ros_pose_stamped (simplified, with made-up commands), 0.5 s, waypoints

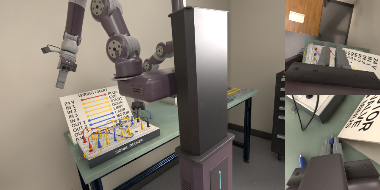R 438 -49 839, -46 50 -73, 72 70 2, 10. L 303 407 1178, 0 43 -90, 100 1 0, 18. Base. Camera -472 482 1240, 81 -54 -22, -57 -81 -12
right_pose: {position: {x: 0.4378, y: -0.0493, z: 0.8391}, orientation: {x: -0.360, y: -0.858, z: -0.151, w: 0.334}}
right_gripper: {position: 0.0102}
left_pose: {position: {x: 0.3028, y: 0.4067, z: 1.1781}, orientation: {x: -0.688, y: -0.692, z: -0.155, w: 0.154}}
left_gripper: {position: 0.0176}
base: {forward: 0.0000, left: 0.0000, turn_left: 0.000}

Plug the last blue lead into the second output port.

right_pose: {position: {x: 0.4378, y: -0.0477, z: 0.9003}, orientation: {x: -0.355, y: -0.864, z: -0.157, w: 0.321}}
right_gripper: {position: 0.0004}
left_pose: {position: {x: 0.3029, y: 0.4068, z: 1.1781}, orientation: {x: -0.688, y: -0.692, z: -0.155, w: 0.154}}
base: {forward: -0.0001, left: 0.0000, turn_left: 0.000}
